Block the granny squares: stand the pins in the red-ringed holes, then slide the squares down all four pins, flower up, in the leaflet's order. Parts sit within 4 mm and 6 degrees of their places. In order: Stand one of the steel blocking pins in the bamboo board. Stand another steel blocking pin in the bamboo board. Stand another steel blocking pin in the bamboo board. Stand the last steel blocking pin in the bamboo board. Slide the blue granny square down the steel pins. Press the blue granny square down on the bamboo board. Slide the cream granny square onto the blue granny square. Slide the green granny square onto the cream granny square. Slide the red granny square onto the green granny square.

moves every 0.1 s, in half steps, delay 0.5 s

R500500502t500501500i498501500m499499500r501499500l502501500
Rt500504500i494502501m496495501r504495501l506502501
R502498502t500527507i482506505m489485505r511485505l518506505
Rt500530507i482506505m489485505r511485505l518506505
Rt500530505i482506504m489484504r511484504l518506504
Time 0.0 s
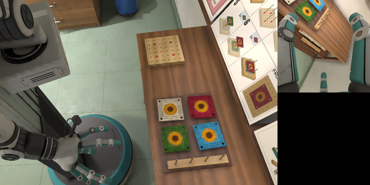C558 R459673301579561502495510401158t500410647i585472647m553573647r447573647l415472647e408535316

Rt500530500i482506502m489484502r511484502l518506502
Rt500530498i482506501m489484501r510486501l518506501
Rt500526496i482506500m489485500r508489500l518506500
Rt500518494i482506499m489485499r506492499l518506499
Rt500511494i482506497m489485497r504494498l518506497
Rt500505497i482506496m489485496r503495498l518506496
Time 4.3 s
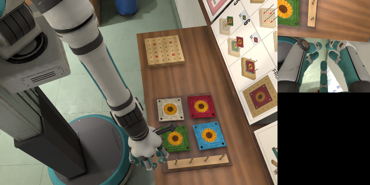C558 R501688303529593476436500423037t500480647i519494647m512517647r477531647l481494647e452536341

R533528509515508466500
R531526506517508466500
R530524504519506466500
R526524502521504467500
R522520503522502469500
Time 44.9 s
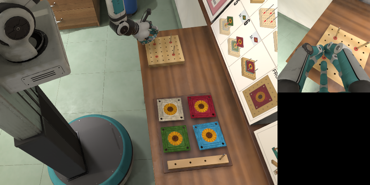C558 R506711473561565545492561421024t500488647i513495647m506506647r477531647l490497648e459569436

hold
hold
hold
hold
hold
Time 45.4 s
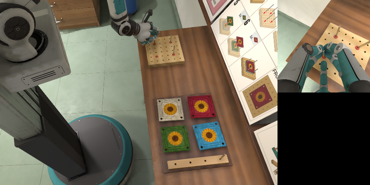C558 R506712473559567545490561421024t500488647i513495647m506506647r477531647l490497648e460569435

R501498496
R501498494
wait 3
R498500498
R498502498
R498504498
hold
R500502498
R500502498
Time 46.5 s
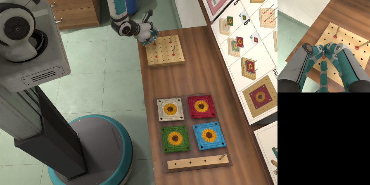C558 R506712472559567545490561421024t500488647i513495647m506506647r477531647l490497648e460569435

hold
hold
R498498498
hold
hold
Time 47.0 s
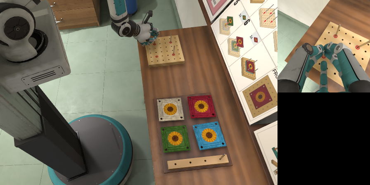C558 R506713472559567545490561421024t500488647i513495647m506506647r477531647l490497648e460570435

R500502498
R500506498
R498510498
R498512498
R498514498
R498512498
hold
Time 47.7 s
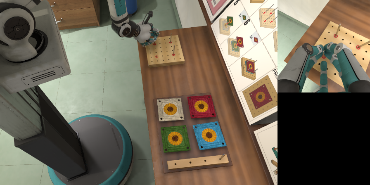C558 R506714472559567545490561421024t500488647i513495647m506506647r477531647l490497648e461571436

hold
hold
Rt500495499i504499500m502503500l496499500
hold
Rt500495500i504499500
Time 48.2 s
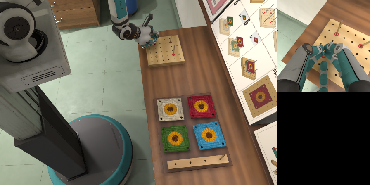C558 R506718472559567545490561421024t500488647i513495647m506506647r477531647l490497648e461575436

Rt500496501i504499500m502503500l496499500
Rm502503500l496499500
Rt500498500m502503500l496499500
Rm502503500l496499500
Rm502503500l496499500
Rm502503500l498499500
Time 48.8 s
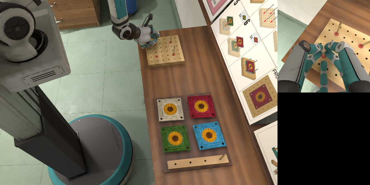C558 R506718472559567545490561421029t500482646i517494647m507509647r477531647l487496647e461575436

Rm502504500
hold
hold
R500480498
R501460494
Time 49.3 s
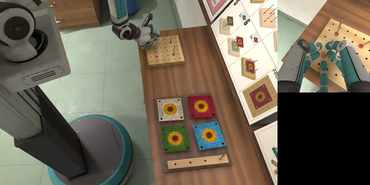C558 R506718472559567545490561421034t500480646i519494647m510513646r477531647l481494647e461575436

R507442479500504500500
R514438456500510500500
R524450429500512500500
R531470407500512498500
R536484398500510498500
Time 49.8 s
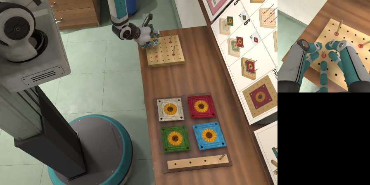C558 R506715472559567545490561421037t500480646i519494647m512516646r477531647l481494647e461571435

R536492398500510500500
R536496398500510498500
R537498396500512498500
R537498396500514498500
R537498396500514498500
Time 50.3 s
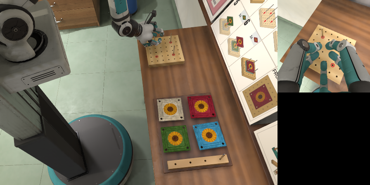C558 R512704456563567540484561423037t500480646i519494647m512517646r477531647l481494647e466560423

R534498398498514498500
R536498398498516498500
R536498398500516498500
R537500396500516498500
R534498398500514498500
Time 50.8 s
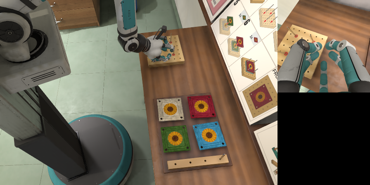C558 R522703429568566533477562425037t500480646i519494647m512517646r477531647l481494647e476560404

R534498398500514498500
R536498398500516498500
R536500398498516500500
R536498398498516500500
R534498400500516498500
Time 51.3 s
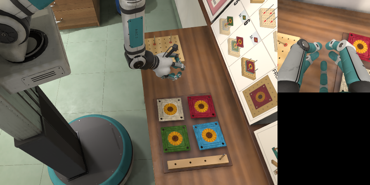C558 R532703401572565523467562428037t500480646i519494647m512517646r477531647l481494647e480561384

R534498400500516498500
R536498398500514498500
R536498398500514498500
R534498400498514498500
R534498400498512500500
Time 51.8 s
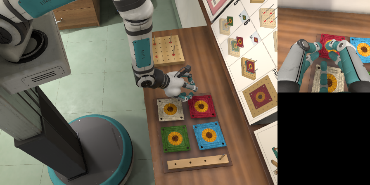C558 R543703374576564513459562433037t500480646i519494647m512517646r477531647l481494647e481563366

R536498400500512500500
R536496398500512498500
R534498400500512498500
R531498405498510498500
R528498415498508500500
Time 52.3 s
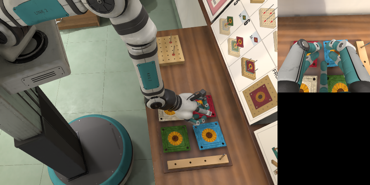C558 R553703347578563503452563439037t500480646i519494647m512517646r477531647l481494647e479566351

R521496436500506500500
R514496459500504500500
R505498480
hold
R498496502
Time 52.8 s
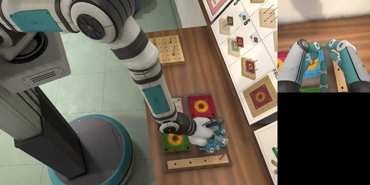C558 R562704320578562496447563444037t500480646i519494647m512517646r477531647l481494647e476572339

hold
hold
hold
R497496504
R497496506
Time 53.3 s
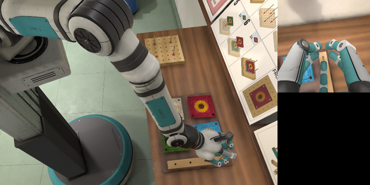C558 R565704312578563494445563445037t500480646i519494647m512517646r477531647l481494647e476573337

hold
hold
hold
R496514499
R496532499
R496548499
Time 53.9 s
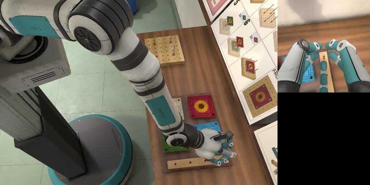C558 R565703313578562494445563445037t500480646i519494647m512517646r477531647l481494647e476573338

R498550500
R496542501
R496528501
R496516501
R498508500
hold
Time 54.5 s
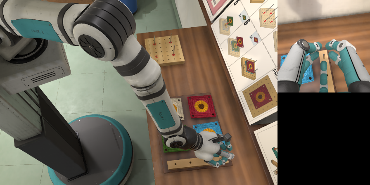C558 R565711313578563494445563445037t500480646i519494647m512517646r477531647l481494647e478581336

hold
R498498502
hold
Rt500505501i496501500m498497500l504501500
hold
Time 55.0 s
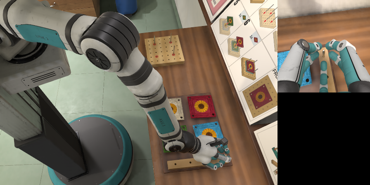C558 R565717313578562494445563445037t500480646i519494647m512517646r477531647l481494647e478586336

Rt500505500i496501500m498497500
Rt500504499i496501500m498497500l504501500
Ri496502500m498497500l504501500
Rt500502500i496501499m498497500l504501500
Rt500501500m498497500l504502500
Rm498497500l504502500
Rm498497500l504502499
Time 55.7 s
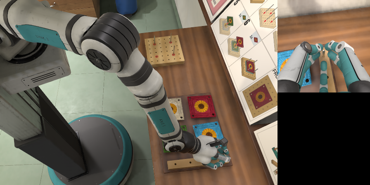C558 R565718313578562494445563445031t500485647i516495647m510514647r477531647l485495647e478586336

Rm498497500
Rm498497500
hold
Rm498497499
Rm497495498
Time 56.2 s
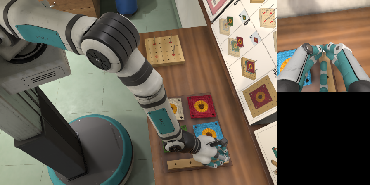C558 R565717313578562494445563445026t500488647i512496647m507510647r477531647l489497648e478586336

Rm496494496l504500498
Rm496493496l507501497
Rm496494496l509501496
Rl509502495
hold
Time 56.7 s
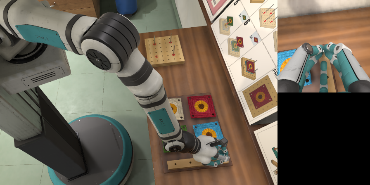C558 R565717313578562494445563445025t500488647i512495647m506508648r477531647l489497648e478586336

hold
R498482502
R498466502
R495454505500498498500
R492454515500496500500
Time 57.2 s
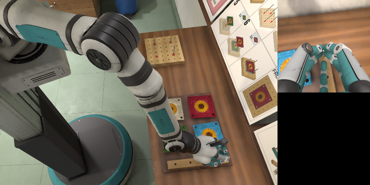C558 R565718313578562494445563445024t500487647i512495647m505507647r477531647l491496648e478586336

R480460542500492500500
R470468573500488500500
R461480592500486500500
R458488597500488500500
R456494599500490500500
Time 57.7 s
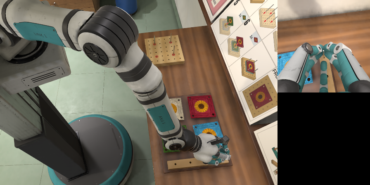C558 R565711313578562495446564445024t500487647i512495647m505507647r477531647l491496648e477578337

R458494599500488500500
R458498599500486500500
R458498599500484500500
R456500599500484502500
R456498597500484502500
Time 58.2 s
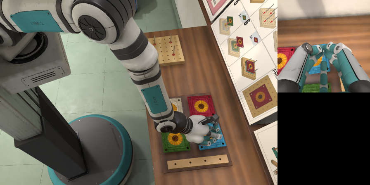C558 R556705334578562502451563440024t500487647i512495647m505507647r477531647l491496648e478568346

R458498599500484500500
R458498599502484500500
R458498599502482500500
R458498597500482500500
R456498597500482500500
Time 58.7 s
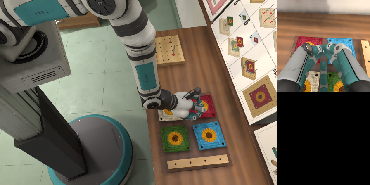C558 R545705361576563512459562433024t500487647i512495647m505507647r477531647l491496648e480565359

R456498597500484500500
R458498597500484502500
R458498597502484502500
R458498597502484500500
R458498597500484500500
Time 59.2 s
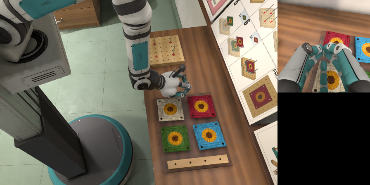C558 R534705388574564523469562428024t500487647i512495647m505507647r477531647l491496648e482563375

R458500597500486500500
R458500597500488500500
R458502597502488500500
R459504595502488500500
R461508590500488500500
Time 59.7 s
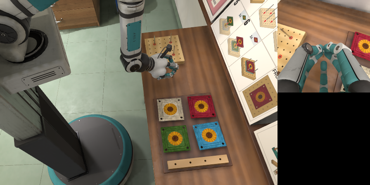C558 R523705414569564534479562424024t500487647i512495647m505507647r477531647l491496648e479563395

R465514576500488502500
R477520549500490502500
R489520523502494500500
R497512504502496500500
R498504498
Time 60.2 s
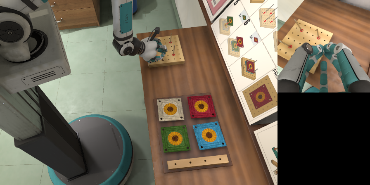C558 R512706441565564541488562422024t500487647i512495647m505507647r477531647l491496648e471564417

hold
hold
hold
hold
R501498496
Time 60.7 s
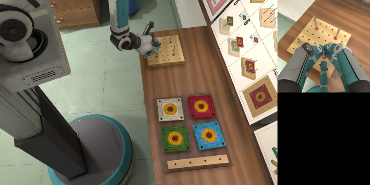C558 R508710450561565545492562422024t500487647i512495647m505507647r477531647l491496648e470568422

R501498494
hold
hold
hold
R498502498496500499500
R498506498
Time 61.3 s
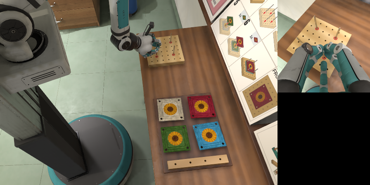C558 R508711450561565545493562422024t500487647i512495647m505507647r477531647l491496648e470568422

R500506498496500499500
hold
R498500498
hold
hold
hold
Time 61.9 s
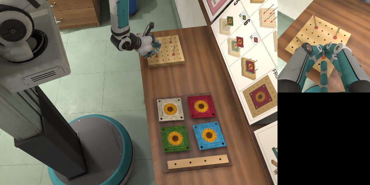C558 R508712450561566544493560420024t500487647i512495647m505507647r477531647l491496648e470569422

R500500498
R500502498
hold
R498502498
R498504498
hold
R500500498
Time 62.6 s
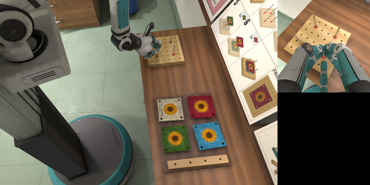C558 R508712450561566543493559420024t500487647i512495647m505507647r477531647l491496648e470569423

hold
hold
hold
R499502496
R499508496
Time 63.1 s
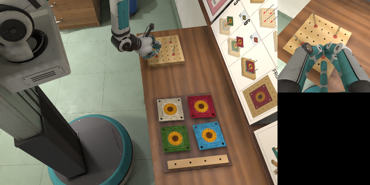C558 R508714450561566543493559420024t500487647i512495647m505507647r477531647l491496648e470570423

R498512498
R498512498
R498512498
R498510498
R498506498
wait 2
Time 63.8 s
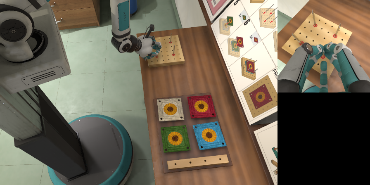C558 R508716450561566543493559420024t500487647i512495647m505507647r477531647l491496648e471573423

hold
Rt500495499i504500500m502503500l496499500
hold
Rt500486505i509498504
Rt500486505i509498504m502503501l496499501
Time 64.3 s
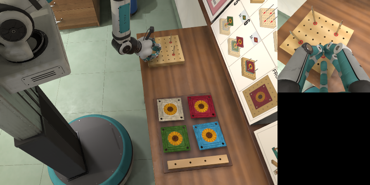C558 R508718450561566543493560420024t500487647i512495647m505507647r477531647l491496648e472575424

Rt500486504i509497503m502503500l496499500
Rt500486503i509497503m502503500l496499500
Rt500485503i509497503m502503500l496499500
Rt500485502i509497502m502503500l496499500
Rt500485501i509497502m502503500l496499500
Rt500485500i509497502m502503500l496499500
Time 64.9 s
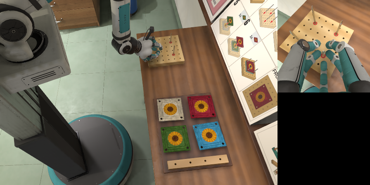C558 R508718450561566543493559420039t500470651i523493651m508511647r477531647l485495648e472575424

Rt500485500i509497502m502503500l496499500
Rt500485499i509497501m502504500l495498501
R501494496t500485498i509497501m503504501l495498501
R501480496t500485497i510497500m503505501l494498501
R501460494t500485496i510497500m504505501l494498501
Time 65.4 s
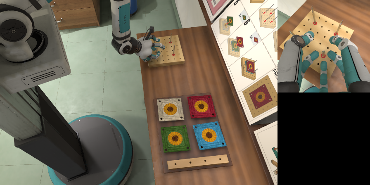C558 R508718450561566543493559420058t500446654i536488654m511515647r477531647l480493648e472575424

R506440483502504500500t500485496i509497500m504505501l494498501
R515434464502508500500t500487496i509497500m504505501l494498501
R529458435500508500500t500490497i508497499m504505501l494498501
R540488413500510502500t500492497i506498499m504505501l494498501
R548506402500512502500i505498499m504505501l494498501
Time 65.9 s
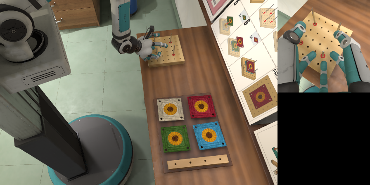C558 R508714449561566543493559420079t500422651i550484656m515521648r477531647l472491649e471571423

R548510400500512500500i506498499m504505501l494498500
R546510401500512500500t500499499i506498499m504505501l495498500
R546510401500512502500i506498499m504505501l495498500
R544510401500514502500i505498499m503505500l494498500
R546510401500514502500i504499499m503505500l494498500
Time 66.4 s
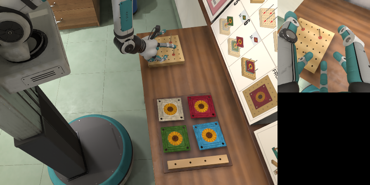C558 R517706432564567538485560421096t500406646i561480655m521528649r477531647l464488650e475562407

R546510401500514502500i504499499m503505500l494498500
R546510401500514502500i504499499m503505500l494498500
R546510401500514502500i503499499m504505500l494498500
R546510401500514502500i503499498m504505499l494499499
R546510401498514502500i503499498m504505499l494499499
